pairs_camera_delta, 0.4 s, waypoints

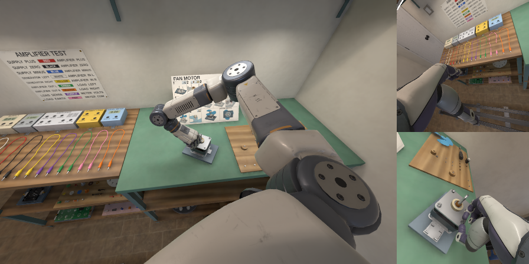R -30 62 667, 10 66 74, 97 12 -23, 4, tips 17 33 106, 18 61 108, 6 43 74, -10 40 64, -22 39 59. L -518 190 130, 0 69 73, 59 59 -55, 96, tips 15 12 123, 21 -106 124, 4 -106 125, -13 -107 122, -28 -104 102. Base. Camera 611, 0 -69 -73

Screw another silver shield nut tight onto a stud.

R: position x=+0 y=+0 z=+1 rotation rx=+0.1 ry=+0.0 rz=-0.1 grip=-4 thumb thumb_x=+1 thumb_y=+4 thumb_z=+0 index index_x=+1 index_y=-5 index_z=+0 middle middle_x=+0 middle_y=+0 middle_z=+0 ring ring_x=+0 ring_y=+0 ring_z=+1 little little_x=+0 little_y=+0 little_z=+1 | L: position x=+1 y=-1 z=+0 | base forward=+0 left=+0 turn_left=+0.0
